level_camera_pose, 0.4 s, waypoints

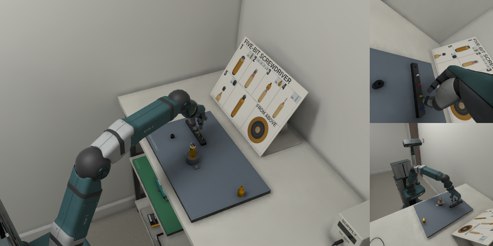R 66 1000 1080, 19 98 -9, 44 0 90, 4, tips 15 33 124, 16 61 126, 6 44 74. Camera 1068, 1 67 74, 100 -1 0
R516750520519598491544500590004t500500500i500500500m500500500

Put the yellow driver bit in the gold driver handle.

R516756520519598491544500590004
